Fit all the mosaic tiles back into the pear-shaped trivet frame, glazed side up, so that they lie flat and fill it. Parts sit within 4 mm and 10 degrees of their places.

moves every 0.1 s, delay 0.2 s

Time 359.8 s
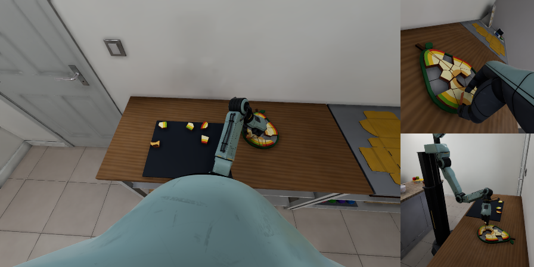C556 R577683376499600500599501490021t520529648i520583650m508554576r486552568e521652300

R534505500499524499500
R524507500500517499500
R515507500500510499500t502512498m500500499
R507505500500505499500
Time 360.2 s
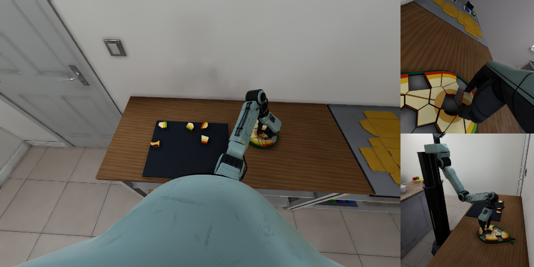C556 R594685376499600500587501451021t520529648i520583650m508554576r486552568e530641310

hold
hold
R500501499500499500500
R501502499500498500500
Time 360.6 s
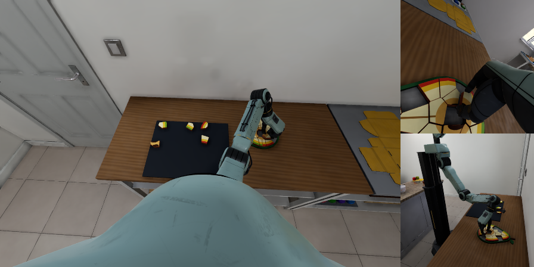C556 R597686376500600500584500445021t521528649i520583650m508554575r486552568e532640312

R500503500
R500504500500499500500
R500505500
R500505500
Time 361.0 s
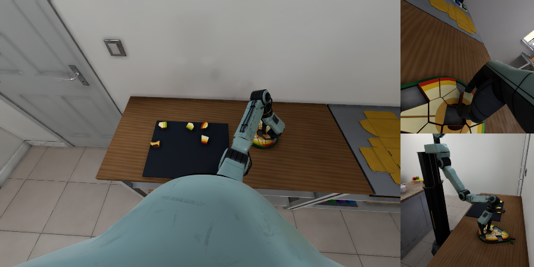C556 R597687376500600500585500447021t521528649i520583650m508554575r486552568e532640311

R500506500
R500506500
R500504500
hold
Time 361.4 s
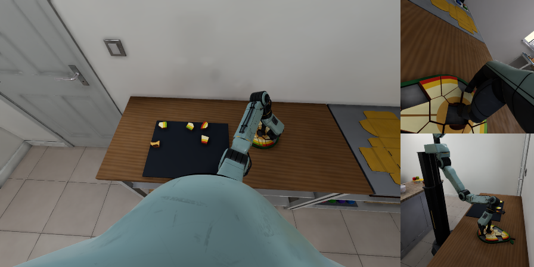C556 R597690376500600500585500447021t521528649i520583650m508554575r486552568e531641311

hold
R500500500
hold
hold
R500500500t501509498i501492498
